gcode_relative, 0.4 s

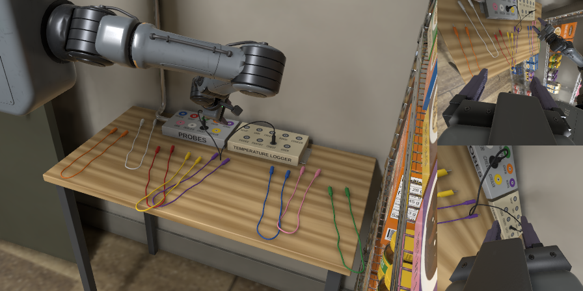R 478 -358 181, 70 -4 -71, 71 -3 71, 46. L 350 144 372, 3 -73 -68, -32 -65 69, 94. Base. Camera -647 -811 844, 77 33 -54, 39 -92 0

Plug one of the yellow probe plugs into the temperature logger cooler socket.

T1 G91 G1 X-16.4 Y58.7 Z-22.6 A-25.9 B1.3 C25.5 S57.6
